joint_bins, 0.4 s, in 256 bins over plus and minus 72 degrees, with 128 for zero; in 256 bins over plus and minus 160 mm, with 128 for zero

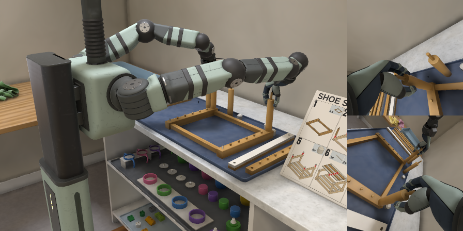R joints 107 24 27 29 -27 -81 -67, 636 -265 157, -1 -1 -100, 18 98 -1, 27, tips 13 19 104, 20 59 106, 5 59 105, -8 34 55. L joints 122 -13 40 56 66 -20 10, 638 61 158, 1 0 -100, -83 -55 -1, 28, tips 13 -19 104, 20 -59 105, 5 -60 105, -8 -34 55. Torso joints 676. Base. Camera -428 -1072 634, 55 75 -38, 80 -60 -2

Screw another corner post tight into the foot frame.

128 128 128 128 128 128 128 11 130 149 120 126 115 124 128 117 124 128 128 126 128 128 128 128 128 128 128 13 130 110 122 126 138 125 128 139 124 128 128 127 128 128 128 128
